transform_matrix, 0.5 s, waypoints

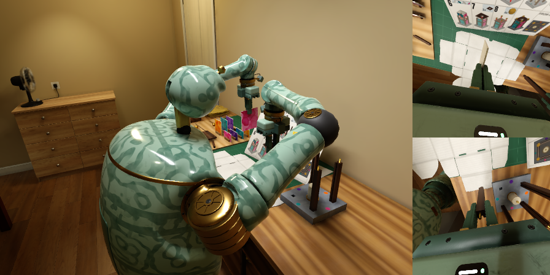R 450 104 239, -1 1 -100, 100 7 -1, 17. L 521 396 299, 6 2 -100, 7 -100 -1, 2. Base. Camera -62 -615 660, 31 87 -39, 93 -36 -6
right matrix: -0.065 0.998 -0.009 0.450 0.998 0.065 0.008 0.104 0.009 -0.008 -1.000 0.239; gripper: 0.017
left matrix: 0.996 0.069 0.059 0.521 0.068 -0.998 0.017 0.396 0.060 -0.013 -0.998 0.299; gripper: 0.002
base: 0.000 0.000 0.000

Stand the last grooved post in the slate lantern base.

right gripper: 0.000
left gripper: 0.000
base: 0.041 -0.032 0.002
